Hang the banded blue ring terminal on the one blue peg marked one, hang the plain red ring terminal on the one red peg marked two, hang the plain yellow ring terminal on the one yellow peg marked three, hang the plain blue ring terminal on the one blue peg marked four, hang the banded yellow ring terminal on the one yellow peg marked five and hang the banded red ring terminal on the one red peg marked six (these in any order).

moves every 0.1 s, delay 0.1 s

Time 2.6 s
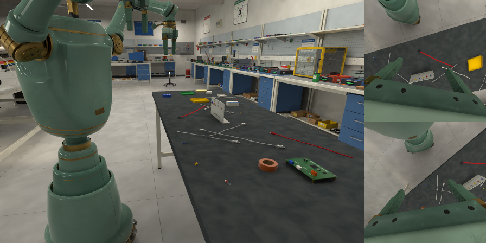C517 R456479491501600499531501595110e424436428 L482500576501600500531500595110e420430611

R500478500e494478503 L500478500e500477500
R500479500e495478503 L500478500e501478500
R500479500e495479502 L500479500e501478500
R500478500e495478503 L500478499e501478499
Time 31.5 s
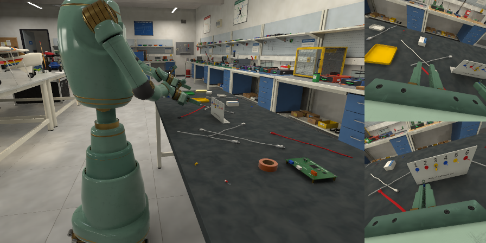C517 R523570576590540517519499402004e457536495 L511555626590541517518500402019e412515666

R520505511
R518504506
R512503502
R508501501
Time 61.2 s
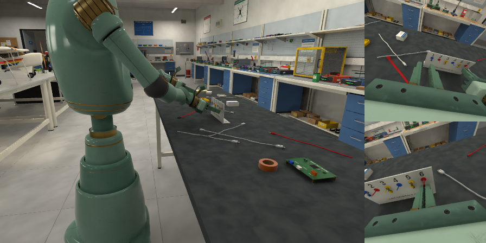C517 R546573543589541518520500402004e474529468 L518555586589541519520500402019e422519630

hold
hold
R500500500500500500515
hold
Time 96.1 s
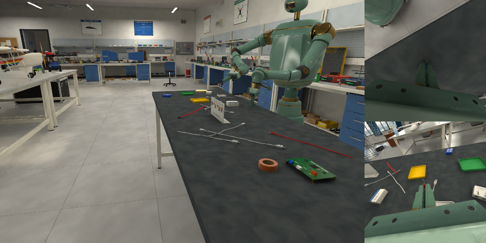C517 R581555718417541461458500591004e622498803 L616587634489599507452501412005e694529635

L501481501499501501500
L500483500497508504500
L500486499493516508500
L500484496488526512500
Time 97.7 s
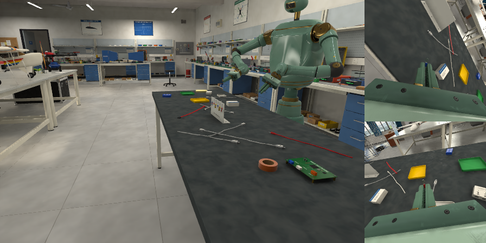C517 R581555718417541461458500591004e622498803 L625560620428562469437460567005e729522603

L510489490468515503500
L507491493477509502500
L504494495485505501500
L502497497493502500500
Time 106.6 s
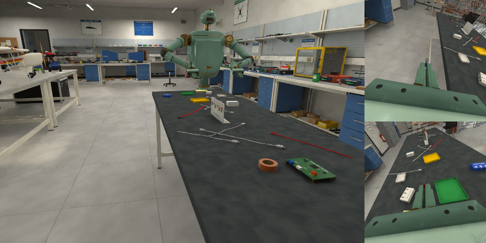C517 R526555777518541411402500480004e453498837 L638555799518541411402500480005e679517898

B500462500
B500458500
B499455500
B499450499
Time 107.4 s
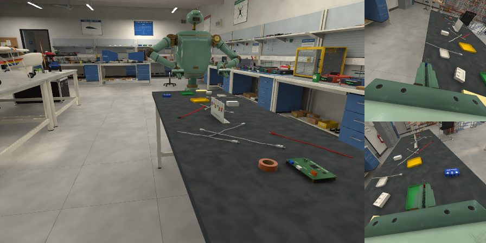C517 R490555771518541411402500480004e416498831 L601555793518541411402501480005e643517891

B499440500
B499439500
B499438499
B499439499
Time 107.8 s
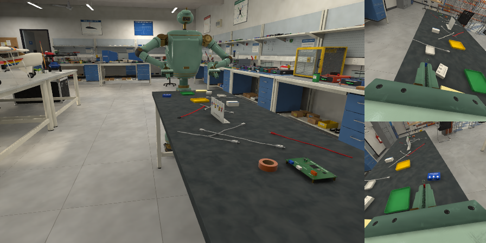C517 R465555766518541410402500480004e391498826 L576555788518541411402501480005e618517887

B499439500
B499439500
B499441500
B499443500
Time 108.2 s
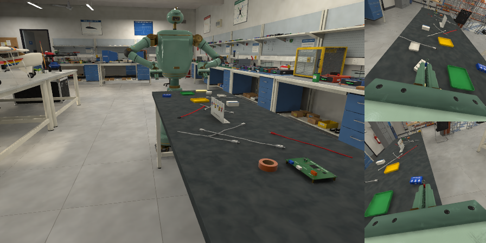C517 R439555762518541410402500480004e366498822 L551555783518541411402501480005e592517882

B499445499
B499447499
B499450500
B499455500
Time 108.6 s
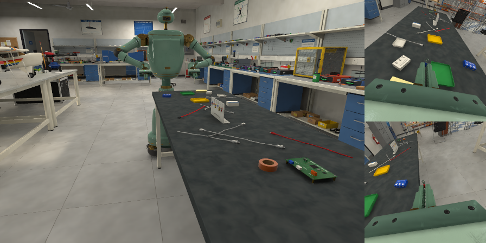C517 R416555758518541410402500481004e343498818 L528555779518541411402501481005e569517878

B499458500
B500463500
B500466500
B499471500
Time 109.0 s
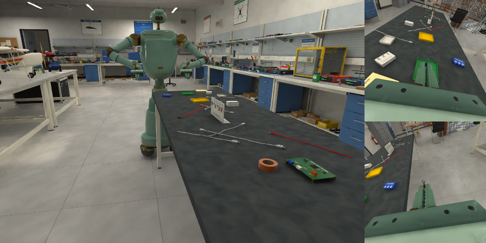C517 R399555755518541410402500481004e326498815 L510555776518541411402501481005e552517875

B499476500
B500481500
B500486500
B500491500
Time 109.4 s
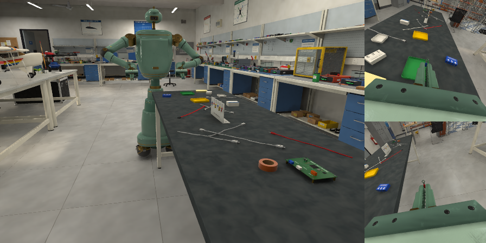C517 R388555753518541410402501481004e315498813 L500555775518541411402501481005e542517873

hold
B500497503
B500494509
B500488517
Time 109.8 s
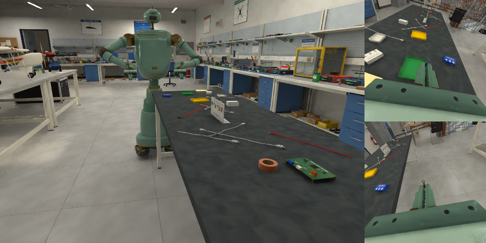C517 R386555752518541410402500480004e313498812 L498555774518541411402501480005e539517873

B500483524
B501478531
B501474537
B501469543
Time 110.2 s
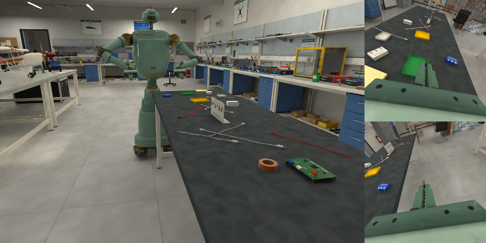C517 R389555749524541412403500474004e312498804 L498555778524541412403501474005e533517879

B501464549
B502460555
B503457561
B503453566
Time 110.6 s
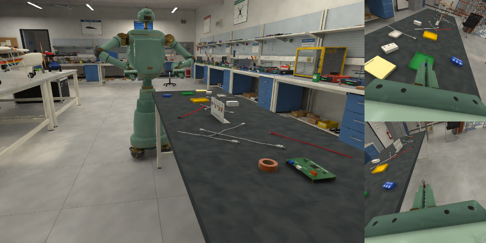C517 R394555742536541416408500461004e310498786 L499555786536541416408501461005e519517891

B503450569
B503447573
B504444577
B504442581
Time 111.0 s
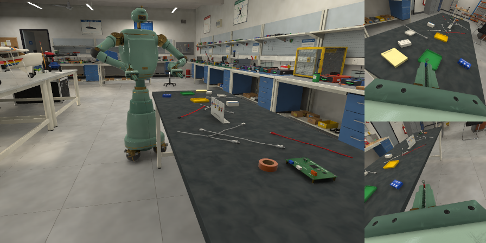C517 R404555734552541425417500443004e313498760 L498555798552541425417501443005e497517905

B504441583
B505440584
B505439585
B505437587
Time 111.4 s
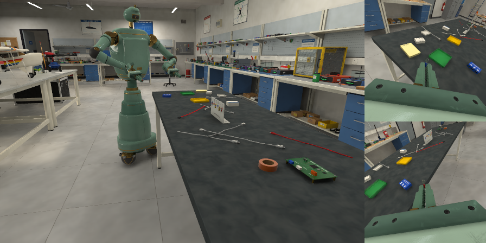C517 R417555727568541439433500426004e323498731 L493555812568541439433501426005e467517915

B505438586
B505437588
B505438586
B504440584
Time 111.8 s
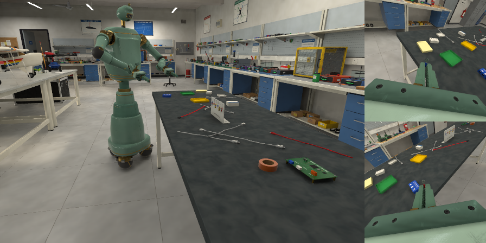C517 R433555723581541458454500411004e340498703 L485555824581541458454501411005e434517918

B504441582
B504442580
B504445576
B504448572
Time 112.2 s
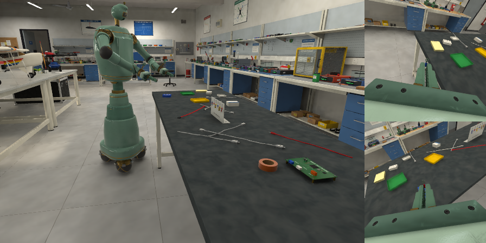C517 R448555724589541479477500403004e363498682 L474555834589541479477501403005e402517913

B503451568
B503454565
B502457560
B502461553
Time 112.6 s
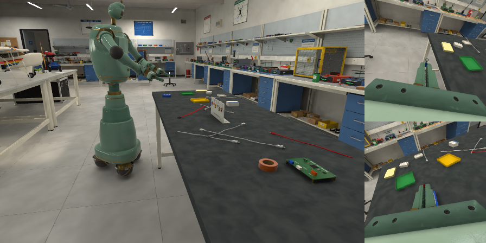C517 R460555727591541497497500400004e385498669 L464555840591541497497501400005e378517903

B501465548
B501470542
B501475536
B501479530
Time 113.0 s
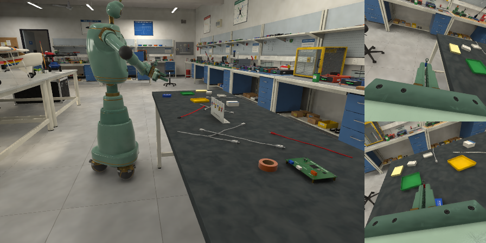C517 R469555730591541510511501401004e403498662 L456555843591541510511501401005e361517893

B500483523
B500488515
B500494508
hold
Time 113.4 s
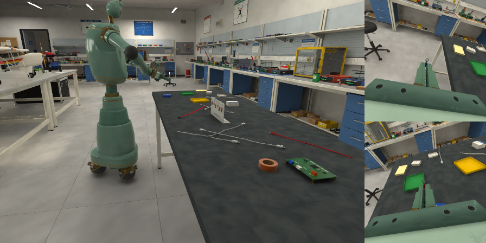C517 R472555732590541517518501402004e411498660 L452555844590541517518501402005e354517887

hold
hold
hold
hold
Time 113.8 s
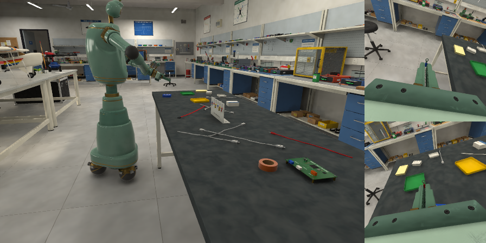C517 R473555733590541517519500402004e412498660 L452555844590541517519501402005e354517887

B500498500
B500495500
B501492500
B501488500
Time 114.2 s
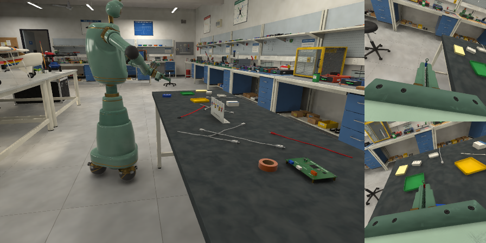C517 R473555732590541517519500402004e412498659 L452555844590541517519500402005e354517886

B501484500
B501480501
B501476501
B502472500
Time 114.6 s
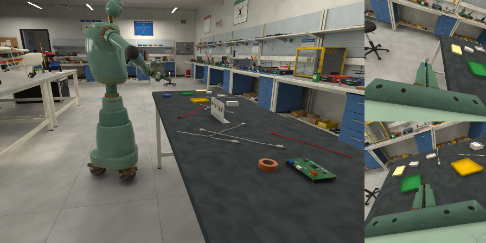C517 R474555726590541517519500402004e414498653 L453555837590541517519500402005e355517880

B502469500
B502465500
B502463501
B503459501
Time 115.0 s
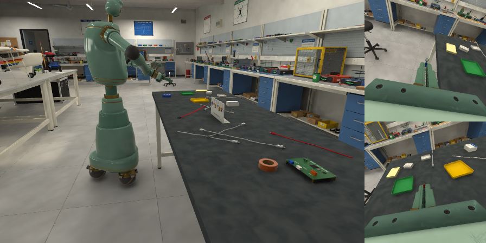C517 R478555713590541517519500402004e417498641 L457555825589541517519501402005e358517867

B503456500
B503453500
B503451501
B503448501
